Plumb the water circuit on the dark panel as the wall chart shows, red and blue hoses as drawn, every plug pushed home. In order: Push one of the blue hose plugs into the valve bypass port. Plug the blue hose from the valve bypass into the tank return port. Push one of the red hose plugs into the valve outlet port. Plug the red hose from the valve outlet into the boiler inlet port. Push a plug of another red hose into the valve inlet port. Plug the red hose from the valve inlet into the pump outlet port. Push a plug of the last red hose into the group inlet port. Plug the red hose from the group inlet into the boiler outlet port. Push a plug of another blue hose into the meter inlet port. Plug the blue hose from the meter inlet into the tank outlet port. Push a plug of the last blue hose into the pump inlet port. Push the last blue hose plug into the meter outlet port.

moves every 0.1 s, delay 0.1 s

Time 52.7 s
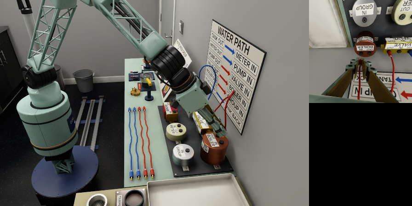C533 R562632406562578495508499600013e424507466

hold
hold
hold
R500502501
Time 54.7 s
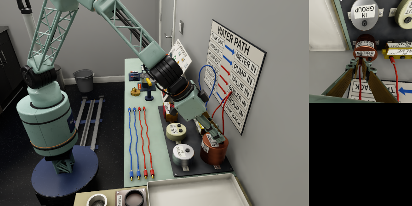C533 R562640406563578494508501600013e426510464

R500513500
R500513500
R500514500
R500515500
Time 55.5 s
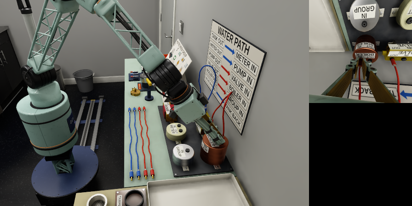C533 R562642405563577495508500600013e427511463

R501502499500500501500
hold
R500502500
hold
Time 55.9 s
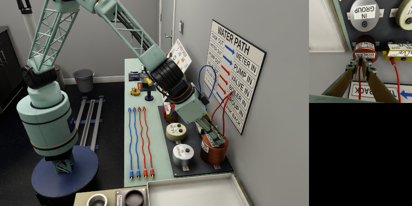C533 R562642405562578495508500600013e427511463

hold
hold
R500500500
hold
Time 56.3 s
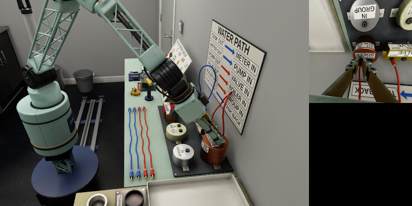C533 R562642405563577495508500600013e427511464

hold
hold
R500500500500500500500
hold
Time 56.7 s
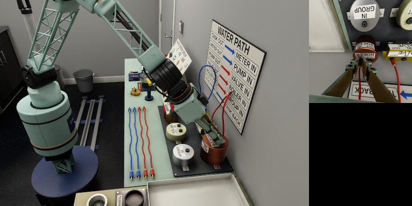C533 R562642405563577495508500600013e427511464

hold
hold
hold
hold
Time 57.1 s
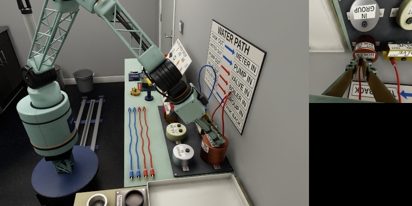C533 R562642405563578495508500600013e427511464

R500500500499500500510
R500502500499500499507
hold
R500502500
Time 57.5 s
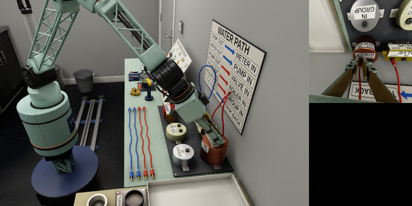C533 R562642405562578494508501600019e427511464

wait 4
R500502501
R498499501
R494495501
R490488501
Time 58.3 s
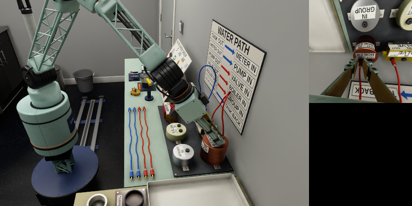C533 R562642405562579494508501600020e427511464

R487485501499499500500
R483485500497498502500
R481488499494497503500
R480494498490496505500
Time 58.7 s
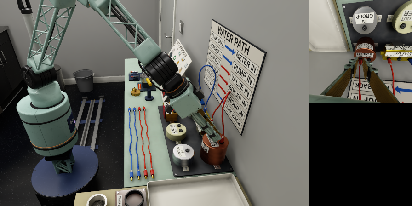C533 R556636406562579494507503600021e422506466

R480499496487494507500
R480502495486492508500
R480503494485492508500
R480504495485491508500
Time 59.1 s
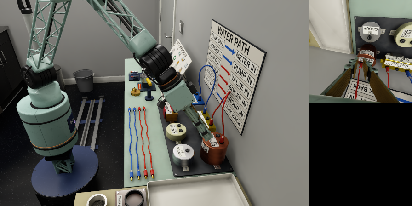C533 R547635404556581485497520598021e417501470

R480505495486491508500
R479505494486490509500
R479505495487490509500
R478505495487489510500
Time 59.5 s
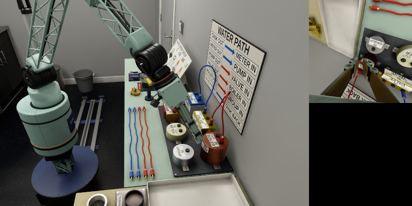C533 R539637402550583476480539590021e415498474

R478506494488489510500
R479506494488489511500
R479506494489490511500
R479506495489490511500
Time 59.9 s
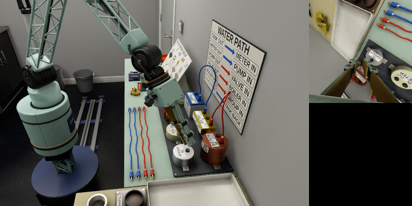C533 R530639400544584468460550577021e413496476

R479506495489490512500
R480506495489490513500
R481506494490490513500
R481507495490490513500
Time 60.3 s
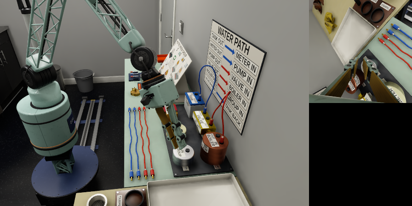C533 R521641398536585461440553560021e412495477

R481506495489491513500
R482506496489491513500
R482506495489492514500
R483507495489492514500
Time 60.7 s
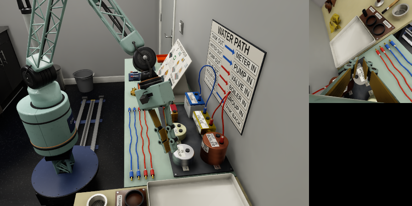C533 R512644395527584453423548542021e413495479

R484507496489492514500
R484507496489493513500
R484507496488493513500
R485507495488493513500
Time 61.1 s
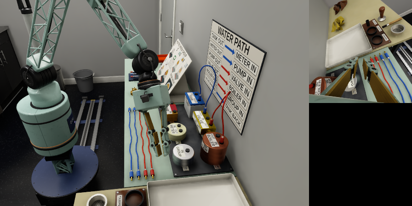C533 R505647393518580443411537524021e416496481

R486508496488493514500
R488510497488493514500
R490511498488492513500
R493512498488492512500
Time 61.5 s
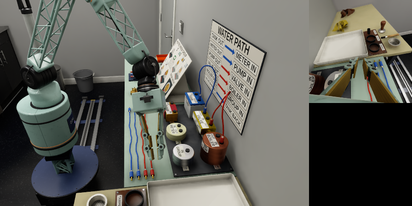C533 R499650391511572432403522508021e421499482

R496513498488492512500
R498513499489493510500
R500509501491494508500
R501507501494496505500
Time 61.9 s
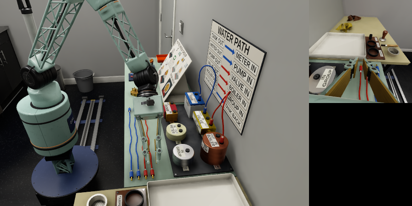C533 R497655391509562422400506493021e429505483

R501504500496498503500
hold
hold
R500499500500500500500
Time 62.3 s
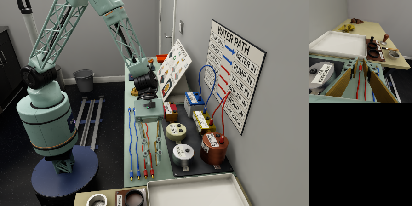C533 R498657391509557419401500489021e433508483

hold
R499502500
R499507500
R499513499
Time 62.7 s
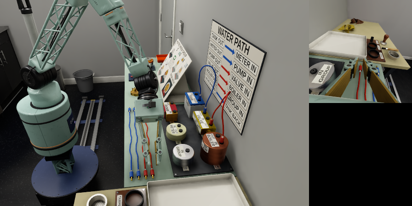C533 R498657391509557418401500489021e434508483

R499516499
R498516500
R499514500
R500511500
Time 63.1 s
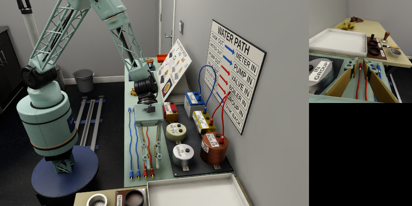C533 R497663391509557418401500489021e437511481

R500508500
R500506500
hold
hold
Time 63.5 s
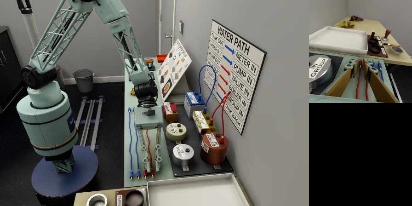C533 R497667391509557418401500489021e439514480

hold
R500500500500500500480
hold
hold
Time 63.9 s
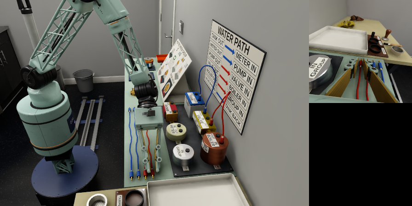C533 R497667391509557418401500489021e439514480

hold
hold
hold
R500499500
R500496500
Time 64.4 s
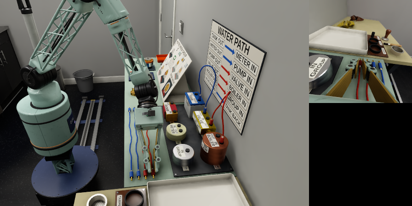C533 R497667391509557418401500489013e440514480

R500491501
R500486501501502500500
R501484501503504499500
R503484502506506498500
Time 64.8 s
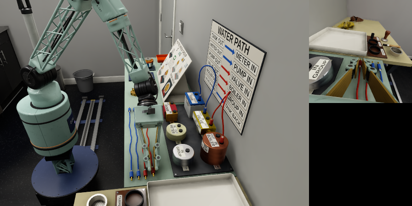C533 R497664391509557418401500489013e437512481

R504485504508508496500
R506488506511509494500
R508490507512510493500
R508491508514510492500
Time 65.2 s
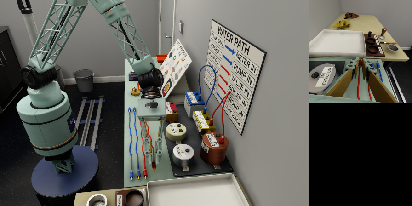C533 R499658393503566425400506501013e432507483

R509493509514509491500
R508492509514508490500
R509492510514508489500
R509492510514508489500
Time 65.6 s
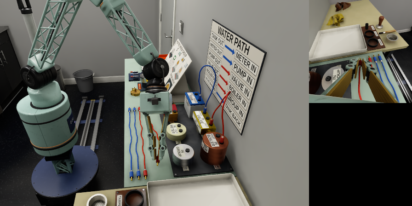C533 R502654396502579438403517518013e426502482

R509492510514508489500
R509492510513507488500
R509492511513507488500
R509491512513507487500
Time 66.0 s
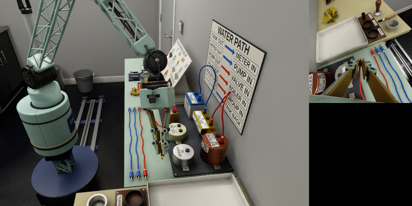C533 R507651401509588453410527534013e420499481

R510491513513508487500
R510491513513508487500
R511492514512508487500
R512491515512508487500
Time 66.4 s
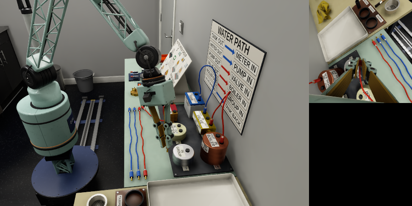C533 R511647406521592467421536549013e413495479

R513491516512508487500
R513491517512508487500
R514490519511509487500
R515489520510510487500
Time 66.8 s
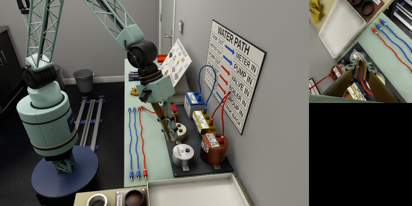C533 R517643413535591478435540565013e408492479

R516490521511510488500
R518490523511510489500
R521489526511511489500
R523488529511511490500
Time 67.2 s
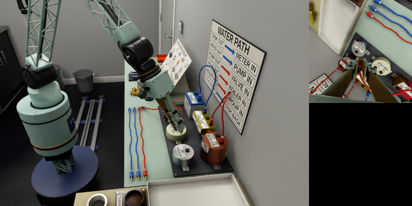C533 R524638421547587484454540579013e406490482

R525489529512511490500
R528490531513510491500
R533490533514509492500
R538491533515508494500
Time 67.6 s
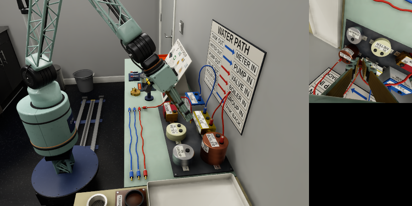C533 R535633433557582489474531591013e407489486

R540494530515507496500
R537500526515506498500
R531505521514504499500
R522510513511503501500
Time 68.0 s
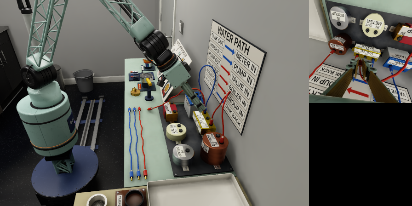C533 R551631446559580498487512598013e414493487

R512512507508502502500
R505511503505501502500
R501508501503501501500
R499504500
